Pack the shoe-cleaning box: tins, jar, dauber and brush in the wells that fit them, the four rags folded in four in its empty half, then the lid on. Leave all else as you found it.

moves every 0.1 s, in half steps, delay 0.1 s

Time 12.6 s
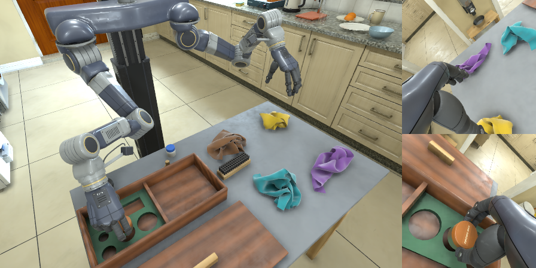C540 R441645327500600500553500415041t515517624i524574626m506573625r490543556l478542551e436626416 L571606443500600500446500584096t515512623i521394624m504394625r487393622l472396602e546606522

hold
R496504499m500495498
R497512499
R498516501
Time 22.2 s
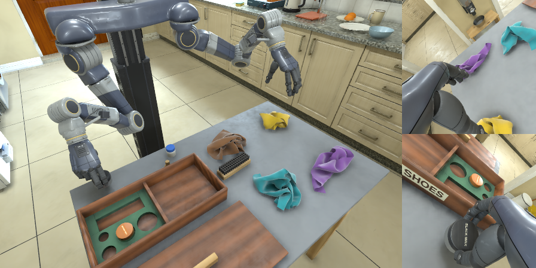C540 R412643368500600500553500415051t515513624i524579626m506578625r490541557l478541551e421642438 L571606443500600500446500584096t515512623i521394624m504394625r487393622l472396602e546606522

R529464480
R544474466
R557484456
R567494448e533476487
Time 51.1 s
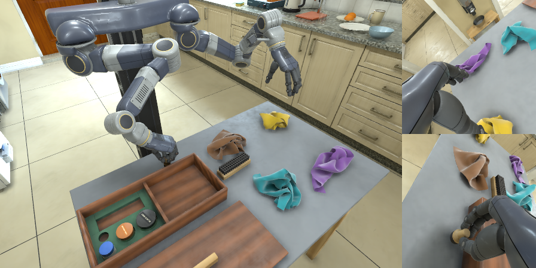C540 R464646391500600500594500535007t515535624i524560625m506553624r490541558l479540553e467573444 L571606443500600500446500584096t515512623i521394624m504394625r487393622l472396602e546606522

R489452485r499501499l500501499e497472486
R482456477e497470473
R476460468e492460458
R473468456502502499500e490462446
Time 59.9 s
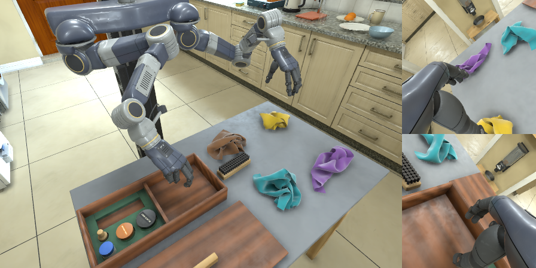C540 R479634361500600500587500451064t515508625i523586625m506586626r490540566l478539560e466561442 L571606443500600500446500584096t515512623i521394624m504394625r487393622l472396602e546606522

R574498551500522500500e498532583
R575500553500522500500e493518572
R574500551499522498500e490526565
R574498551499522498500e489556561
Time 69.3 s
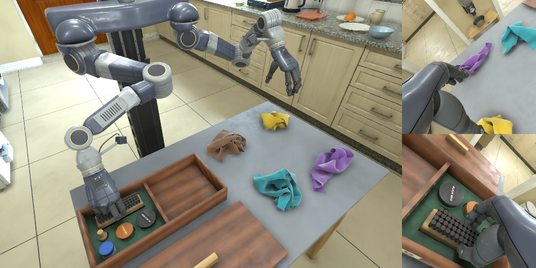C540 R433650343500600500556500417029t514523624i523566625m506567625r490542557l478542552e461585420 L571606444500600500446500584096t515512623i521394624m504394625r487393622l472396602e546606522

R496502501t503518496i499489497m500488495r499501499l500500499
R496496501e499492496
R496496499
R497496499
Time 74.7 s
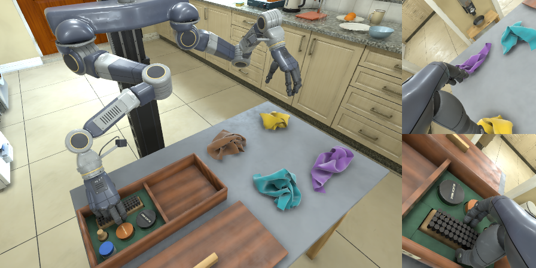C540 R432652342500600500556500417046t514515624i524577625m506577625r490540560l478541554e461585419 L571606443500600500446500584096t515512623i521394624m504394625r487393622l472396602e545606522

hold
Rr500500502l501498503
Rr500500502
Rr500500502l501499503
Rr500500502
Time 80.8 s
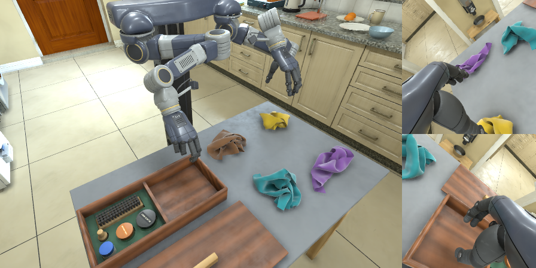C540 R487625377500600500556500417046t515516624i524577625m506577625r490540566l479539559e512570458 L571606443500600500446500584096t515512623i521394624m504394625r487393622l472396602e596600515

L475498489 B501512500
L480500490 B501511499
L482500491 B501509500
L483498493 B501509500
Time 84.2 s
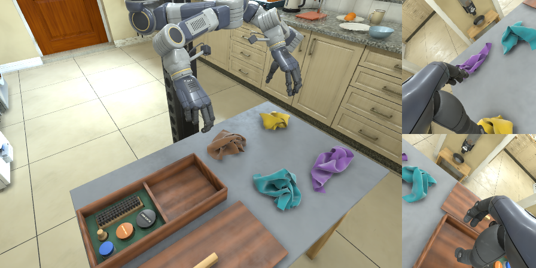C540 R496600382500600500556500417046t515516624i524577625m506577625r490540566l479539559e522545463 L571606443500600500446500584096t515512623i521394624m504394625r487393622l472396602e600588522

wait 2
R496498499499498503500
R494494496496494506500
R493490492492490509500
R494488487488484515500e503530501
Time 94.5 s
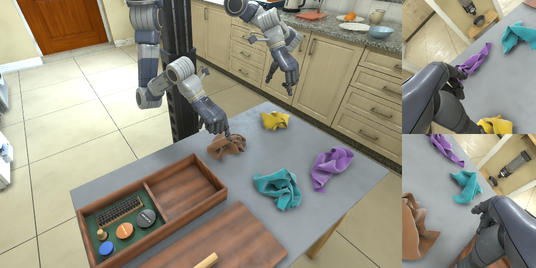C540 R508625400500600500584500446071t515488623i515605624m506544574r490540566l479539559e441621454 L571606443500600500446500584073t515512623i516396624m505453588r489456591l478453596e600588522

Ll500501479
Ll500500494
Ll501500498
R499500503500498500500t500508502i500497501 L496500501t500497501i500507502l500500496
R503506501500488500500t500517501i500488501 L477512501500496500500t500489501i500516501l500499497
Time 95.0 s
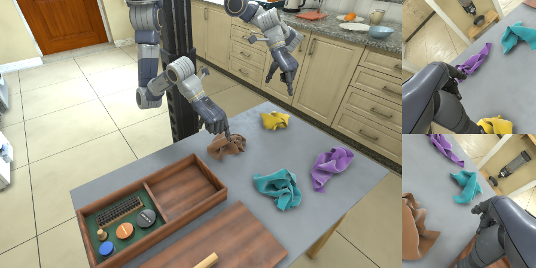C540 R508625400500600500584500446071t515488623i515605624m506544574r490540566l479539559e441621454 L571606443500600500446500584072t515512623i515395624m506456575r490460567l479462563e600588522

R505514503500474500500i500488501 L456528500500492500500t500489501i500515501
R506518504499468498500t500511500i500489500 L446534497500492500500t500488500i500510499
R504520505499466498500t500512500i500489500 L444534498500492500500t500489500i500512500
R504520505500466500500t500514500i500489500 L445536500500492500500t500488500i500513500
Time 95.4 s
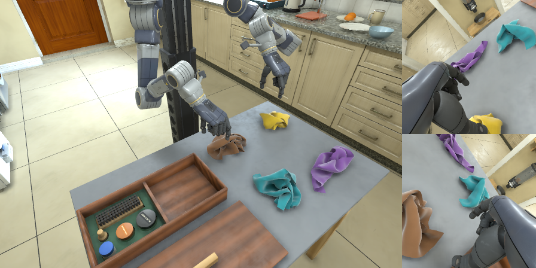C540 R509628401500600500593500464046t515506624i515589626m506544574r490540566l479539559e440621453 L562612443500600500442500581048t515498624i515413625m506456575r490460567l478461560e596592515

R506518504500466500500t500512500i500489500 L445536500500492500500t500488500i500512500e475516464
R508518504500466500500t500508500i500489500 L444534498499490498500t500489500i500511500e474514460
R508518504500466500500t500502500i500496500m500500499 L446534497499490498500t500490500i500505500e470518462
R506518504500466500500t500498500i500497500m501500500 L446534497500492500500t500491500i500504500e468520467
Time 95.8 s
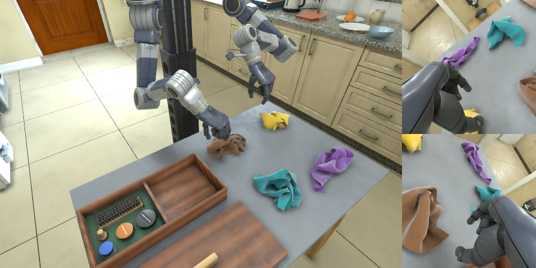C540 R511633401500600500599500490024t515520624i515575626m506544574r490540566l479539559e440619449 L550620442500600500436500577026t515483624i515429625m506456574r490460567l478461560e590596507

R506518504500468500500t500500499i500496500m500500501 L447536499500492500500t500500499i500503500r500500499e466520467
R506518506502468499500t501508499i501489498m500500499r500500499l500501499 L448534501500492500500t500496499i501510498m500500498r500500498l501500498e464518470
R506518504499466498500t500502500i500497499m499500500r500500501l500501500 L449534500500492500500t500499500i500501500m501500500r501500500l501500500e464518474
R506518504499466498500i500503500r500500501l500500501 L456534500500492500500t500494499i500504499m500500499r500500499l500500499e466516480
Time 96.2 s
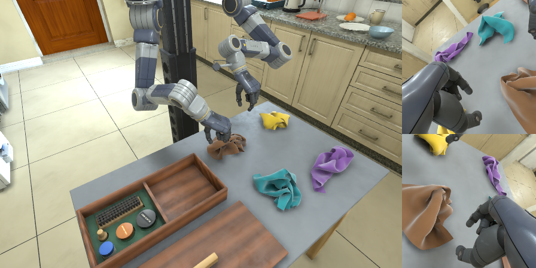C540 R512637402500600500599500516017t516523624i516567625m506544574r490540565l479539559e439617444 L538628441500600500431500573017t515478624i516436625m506456573r490460565l479461559e582600500

R508518506500468500500i499505501m500500501 L460534501500494500500t500500501i499496501m500500501r500500501l500500501e472516486
R508518506500468500500 L465532501498496501500t500498500i500501500e473514490
R506518504500468500500 L467532503498496501500t501492499i501507499m500500498r500500498l500500499e476514491
R503518503500480500500 L471532501500496500500t500499500i500498500m500500501r500501500l501500500e477512493
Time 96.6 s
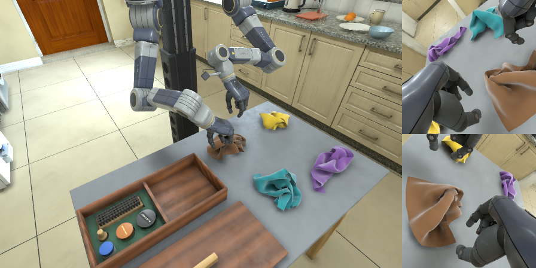C540 R514641402500600500592500540022t515521624i515572625m506543574r490540567l478539560e440614439 L530636441500600500428500570015t515475624i516434625m506457574r490460566l479461560e575604497

R501518504500494500500 L475532502500496500500m500500501r500500501e480510496
R501518504 L482532502r500500501l500500501
R501516502 L488532502
R499516503 L494532502
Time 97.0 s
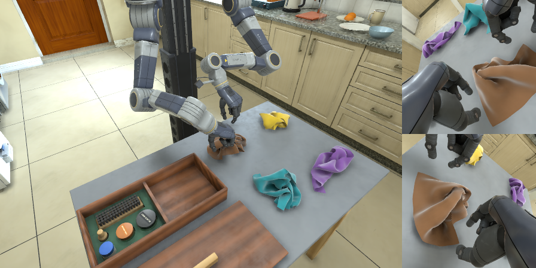C540 R514646403500600500589500546022t515521624i515572625m506543574r490540567l478539560e441615439 L525643441500600500427500568015t515474624i516432625m506456574r490460566l479461560e571606497

R499518503 L499530503
R501510502 L501518502
R501502502 L501506502
hold
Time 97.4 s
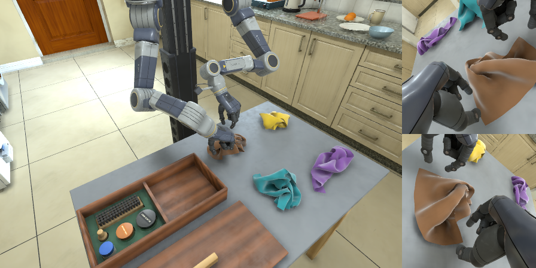C540 R514649403500600500589500546022t515521624i515572625m506543574r490540567l478539560e441615440 L524649441500600500427500568016t515475624i515432625m506456574r490460566l478461560e571607499

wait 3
R501498504 L499498504
hold
hold
R501498502
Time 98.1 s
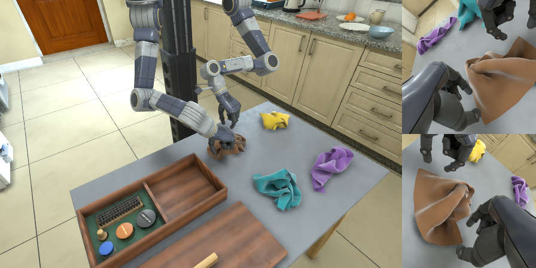C540 R514649403500600500589500545022t515521624i515572625m506543574r490540567l478539560e441615440 L524648441500600500427500568016t515475624i515432625m506456574r490460566l478461560e571607499

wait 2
R501508502 L499508504
R499518503 L500518506
R499522503 L500522506
R499522503 L497522505
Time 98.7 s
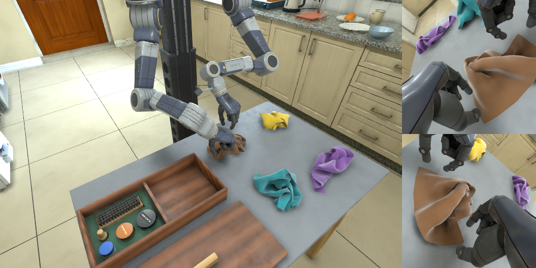C540 R514651403500600500589500545022t515521624i515572625m506543574r490540567l478539560e441615441 L524651442500600500427500568016t515475624i515432625m506456574r490460566l478461560e571608500

R499522503 L497522505e501502504
R499520503 L500520506e503500503
R501514502 L501516504
R501510502 L501512502
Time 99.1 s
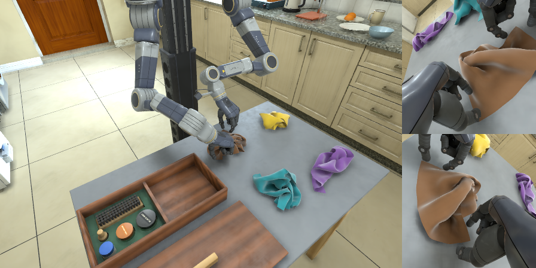C540 R514656403500600500589500545022t515521624i515572625m506543574r490540567l478539560e441616442 L524656442500600500427500568016t515475624i515432625m506456574r490460566l478461560e571609501

R501508502 L499510503
R499506503 L499510503
R499506503 L499512503
R500508500 L501510502
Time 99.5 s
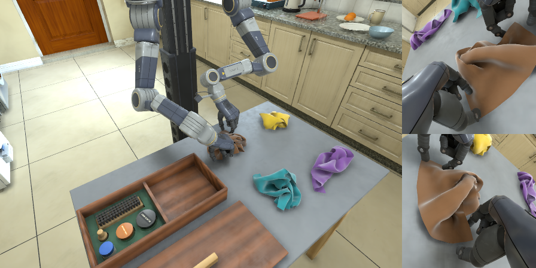C540 R514658403500600500589500545022t515521624i515572625m506543574r490540567l478539560e441617443 L524659442500600500427500568016t515475624i515432625m506456574r490460566l478461560e571609502

R501504502 L501506502
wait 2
Li499500500
Rt500504500i500495500 Lt500496500i500503500
R499500503t500505500 L501502502
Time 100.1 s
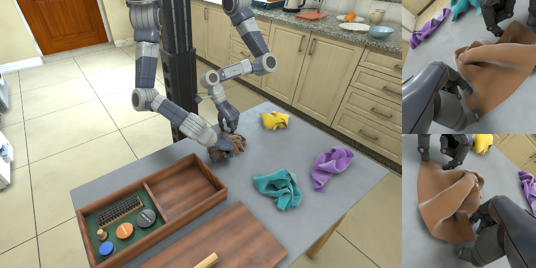C540 R514659403500600500589500545022t515521624i515572625m506543574r490540567l478539560e441617443 L524659442500600500427500568016t515475624i515432625m506456574r490460566l478461560e570610503

Rt500505500i500494500 Lt500495500i500504500
Rt500504500i500494500 Lt500496500i500504500
Rt500504500i500494500 Lt500496500i500504500
Rt500504500i501494500 Lt500496500i500504500
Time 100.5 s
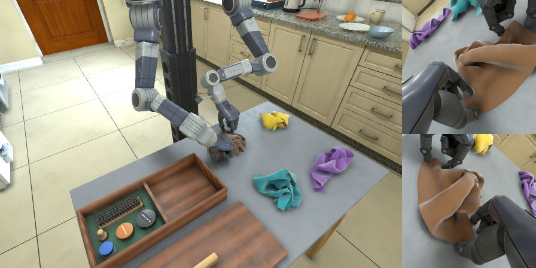C540 R514659403500600500589500545012t515527624i515565626m506543574r490540567l478539560e441617443 L524659442500600500427500568009t515470624i515436625m506457574r490460566l478461560e571610503

Rt500504500i501494500 Lt500496500i500504500
Rt500504500i501494500 Lt500496500i501505500
Rt499504500i500494500 Lt500496500i501505500
Rt499504500i500494500 Lt500496500i501505500
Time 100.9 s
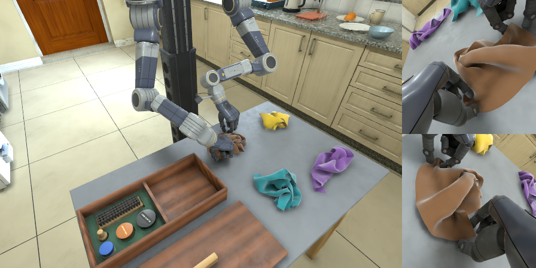C540 R514659403500600500589500545004t515532624i516558626m506543575r490540567l478539560e441617443 L524659442500600499427501568002t515466624i516441626m506457574r490460566l478461560e571609503

Rt500504500i501493499 Lt500496500i500505500
Rt500504500i501492498 Lt500496500i500505500
Rt500505500i501494498 Lt500495500i501506500
Rt500505500 Lt500495500i501507499
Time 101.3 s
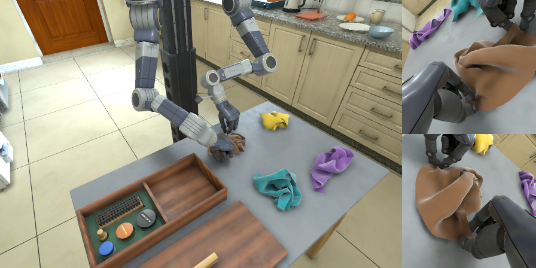C540 R514659403500600500589500545000t515536624i517551625m506543575r490540567l478539560e441617443 L524659442500600499427501568000t515462625i516445626m506457574r490460566l478461560e571609503

Rt500506500 Lt500494500i501508498
Rt500508499 Lt501496498i501506498
Rt500509499 Lt501489496i502513496m500500498r500500498l501500498
R501498502t501507498i501498499 L501500504t502482493i503519493m500500497r500500497
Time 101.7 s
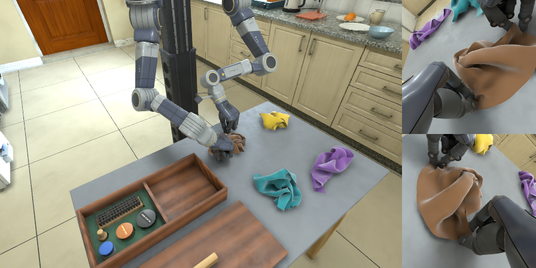C540 R514659403500600500589500545000t515538626i517551625m506543575r490540567l478539560e441617443 L524659442500600499427501568000t515460626i516446626m506457574r490460566l478461560e571609502

R501494502t502513496i502490497m500500498r500500498l501500498 L501494504t502479492i504520492m500500497r500500497l501500497
R501488504t502519492i503483493m500500497r500500497 L503488503m500500497r500500497
R499484504t502521492i503481492m500500497r500500497l501500497 L505484503m500500497r500500497l501500497
R499484503m500500497r500500497 L505484503m500500497r500500497
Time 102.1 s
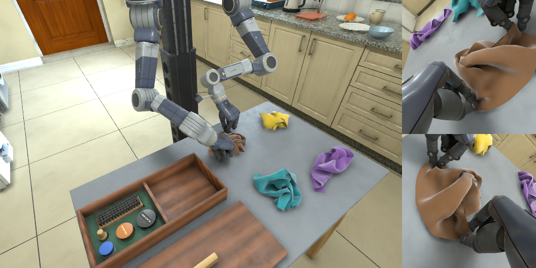C540 R514657403500600500589500545000t514540625i516552626m506544572r490540564l479539558e441617443 L524658443500600500427500568000t513460625i516448626m506456570r490460562l479461556e571609503

R499486503m500500497r500500497l501500497 L503484503m500500497r500500497l500500498
R499482504500506500500m500500497r500500497 L506480504m500500497r500499497l500500498
R499474509500520500500m500500497r500500497l500500498 L512474504500504500500m500500497l500499498e518488498
R498470511500530500500m500500497r500501497l500500498 L516470505500508500500m500500497r500499498l500499498
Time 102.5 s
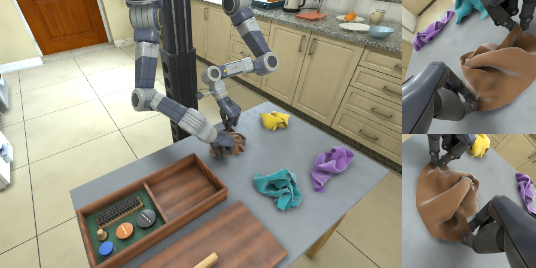C540 R514654403500600500591500542000t514540625i517552626m506544568r490540561l479539555e441617445 L526653443500600500427500568000t513460625i516448626m506456566r490460558l479461553e573608503

R498468513500534500500m500500497l500501498e491512530 L517470507500508500500
R498468513500534500500m500500497r500501498l500501498 L517468507500508500500m500499498r500499499l500499499
R496468512500534500500r500501498 L516468505500508500500
R496470512500534500500m500501498l500501499 L518470504500508500500m500499499r499499499l500499499
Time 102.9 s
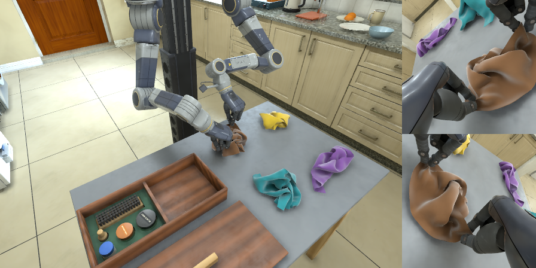C540 R514647406500600500599500517000t514540625i517552626m506544565r490541558l479540552e440620453 L530647444500600500432500573000t513460625i516448626m506456563r490459557l478459552e578605504

R498470511500532500500r500501499l500501499 L518470504500508500500r499499499
R499474509500526500500l500501499 L513476506500506500500r499499499
R498486507r499501499 L506486504r500499499
Rr499501499 L501496502
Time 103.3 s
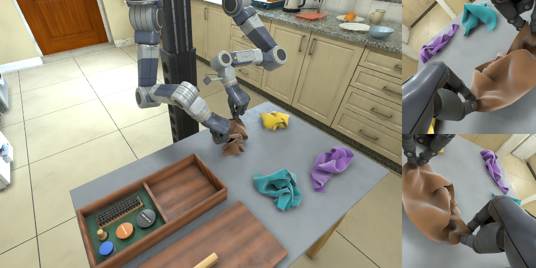C540 R513641408501600500600499496000t514540625i517552626m506545563r490542557l478541551e440622457 L533641445500600500435500576000t513460625i516448626m506455563r490458556l478458551e581603505

R498500501500500500500 Lr500499500
hold
hold
hold
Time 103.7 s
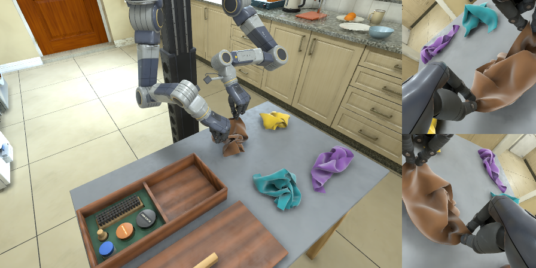C540 R513641408501600500600499495000t514540625i517552626m506545563r490542556l478541551e440622458 L533641445500600500435500576000t513460625i516448626m506455563r490457556l478458551e582603505

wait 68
R500488506499510498500 L509488501499504498500
R501476510499520496500 L520476502497506499500e523482505
R500472513497524497500 L524472502495506497500
R500472513497524497500 L522472503497506497500
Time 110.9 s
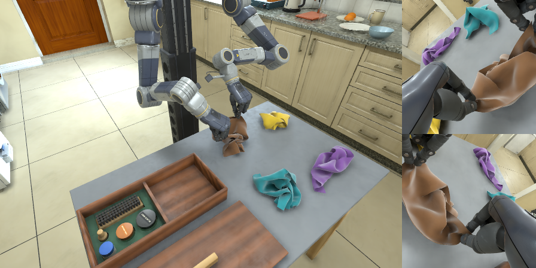C540 R513639409502600500599498488000t514540625i517552626m506545563r490542556l478541551e441623460 L535638444501600499437501578000t513460625i516448626m506455563r490457556l478458551e584602506

R499472511499522496500 L522472503497506497500
R499472509499522496500 L522472501497506497500
R499474511499524496500 L522474501495506497500
R499474511499524496500 L522474503495506497500
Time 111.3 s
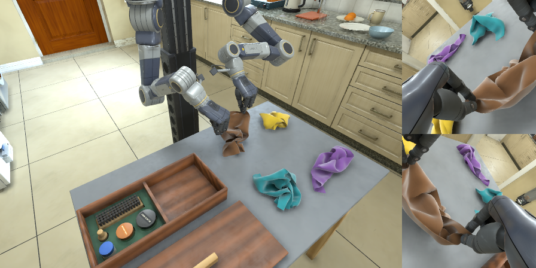C540 R513632411505600497595495468000t514541625i517552626m506545563r490542556l478541551e442624467 L541632444503600496441505581000t513460625i516448626m506455563r490457556l478458551e590597509

R500472513497522497500 L522472503497506497500
R500472513496522495500 L522472501497506497500e523478513
R499474511498522494500 L522474501497506497500e524478515
R499474511499522496500 L522474503497506497500e521482518
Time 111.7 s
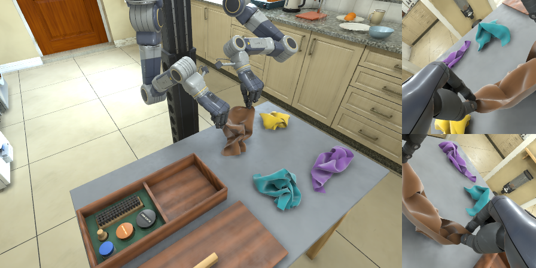C540 R513627413507600495588491454000t514541625i517552626m506545563r490542556l478541551e443624470 L546626444505600493445509583000t513460625i516447626m506455563r490457556l478458551e593594512

R499472511499522496500 L523472501495506497500e520482521
R499472511499524496500 L522472501496506499500
R499474511499524496500 L522472503497506497500
R499472511497522497500 L520470504497506497500
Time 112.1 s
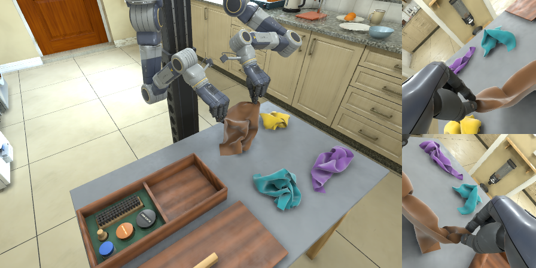C540 R514621415510599492578488439000t514541625i517552626m506545563r490542556l478541551e444624471 L551621444506599489449512585000t513460625i516447626m506455563r490457556l478458551e598590516

R501462508496514495500 L515462501495504497500
R502450506496508495500 L509452501492504496500
R499446504494508496500 L509446501492502496500e513478494
R501448504494506496500 L507446502494502496500e514476491
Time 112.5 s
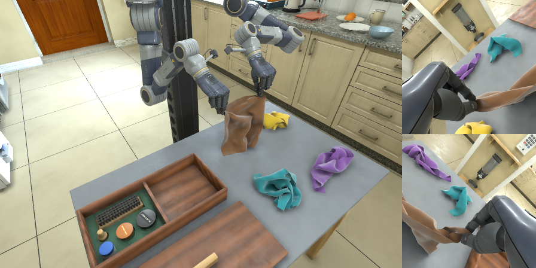C540 R514612416512599489570483430000t514541625i517552626m506545563r490542556l478541551e444623465 L555612445508599485453517586000t513460625i516447626m506455563r490457556l478458551e600587519

R502448506494506496500 L507448502494502496500e510478492
R502446506494506494500e511478433 L508446504492502496500e509478495
R501446504494506494500 L508446504492502496500e509480495
R501450504496506495500 L507450502492502496500e509480495
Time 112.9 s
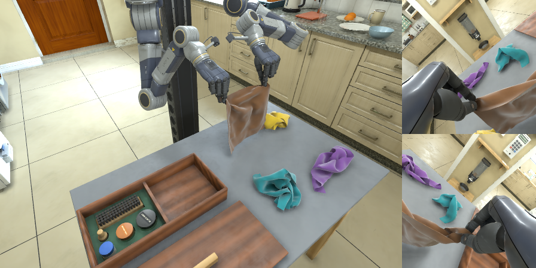C540 R515600417515597483565477428000t513541625i517552626m506545563r490542556l478541551e446620451 L557600445511597480454523586000t513460625i516447626m506455563r490457556l478458551e603581517

R499470504497504497500 L504470501
R499490503
hold
hold
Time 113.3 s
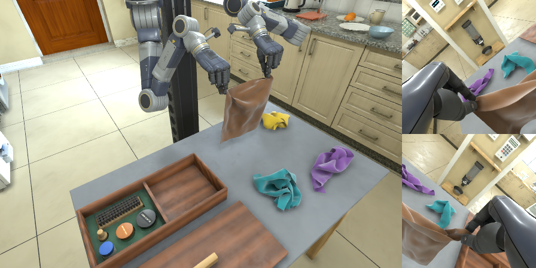C540 R515594417517596480562474426000t513541625i517552626m506545563r490542556l478541551e449617442 L559593444512597477456526586000t513460625i516447626m506455563r490457556l478458551e604579516

hold
hold
R498500501
R496502501
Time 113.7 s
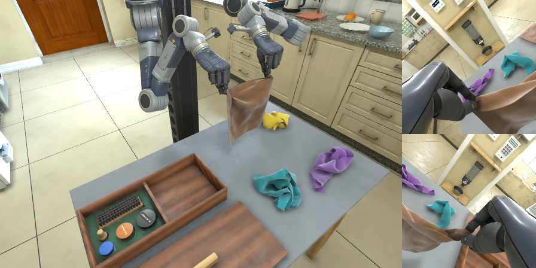C540 R515594417517596480562474426000t513541625i517552626m506545563r490542556l478541551e449617442 L558593444512597477456526586000t513460625i516447626m506455563r490457556l478458551e604579516

L496500501
hold
R498498501
hold
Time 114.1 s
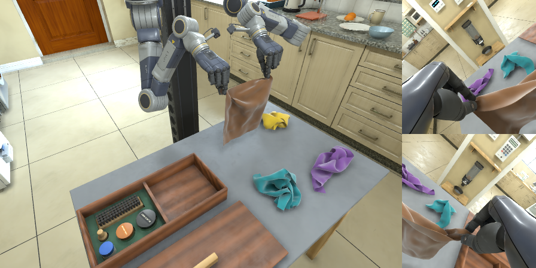C540 R515594417517596480562474426000t513541625i517552626m506545563r490542556l478541551e449617443 L558594444512597477456526586000t513460625i516447626m506455563r490457556l478458551e604579516

hold
hold
hold
hold
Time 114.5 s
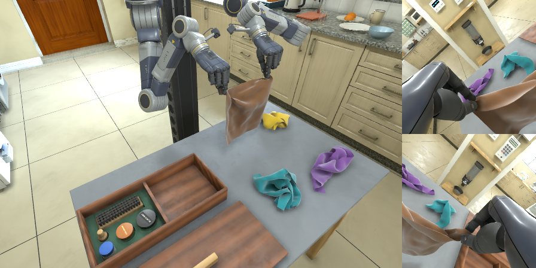C540 R515594417517596480562474426000t513541625i517552626m506545563r490542556l478541551e449617443 L558594444512597477456526586000t513460625i516447626m506455563r490457556l478458551e604579516

hold
hold
hold
hold
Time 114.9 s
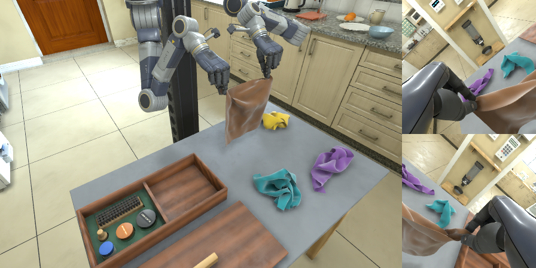C540 R515594417517596480562474426000t513541625i517552626m506545563r490542556l478541551e449617443 L558594444512597477456526586000t513460625i516447626m506455563r490457556l478458551e604579516

hold
hold
hold
hold
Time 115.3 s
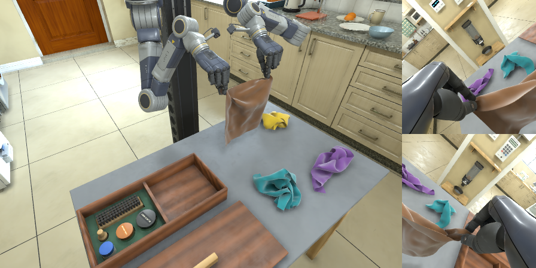C540 R515594417517596480562474426000t513541625i517552626m506545563r490542556l478541551e449617443 L558594444512597477456526586000t513460625i516447626m506455563r490457556l478458551e604579516

hold
hold
hold
hold
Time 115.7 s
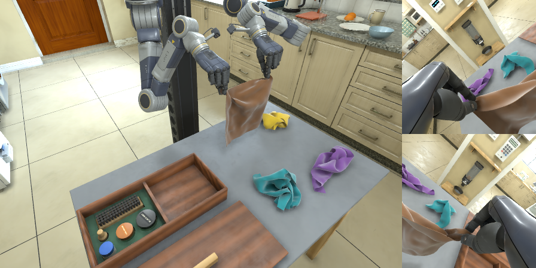C540 R515594417517596480562474426000t513541625i517552626m506545563r490542556l478541551e449617443 L558594444512597477456526586000t513460625i516447626m506455563r490457556l478458551e604579516

hold
hold
hold
hold
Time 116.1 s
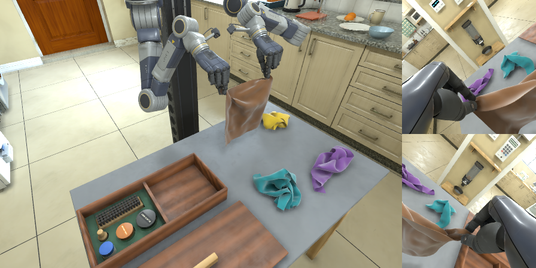C540 R515594417517596480562474426000t513541625i517552626m506545563r490542556l478541551e449617443 L558594444512597477456526586000t513460625i516447626m506455563r490457556l478458551e604579516

hold
hold
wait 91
R489508504503500501500 L491506505502500499500
R479516507 L484514508503500501500
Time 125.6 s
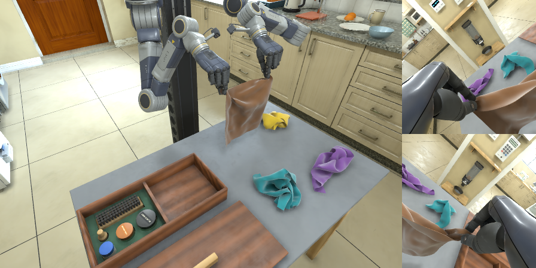C540 R515594417517596480562474426000t514541625i517552626m506545563r490542556l478541551e449617443 L558594444512597477456526586000t513460625i516447626m506455563r490457556l478458551e604579516

R475518506503500501500 L480518511503500501500
R475518506503500503500 L480518511503500501500
R477518506 L480518509503500501500
R477520506501500502500 L482520508503500501500
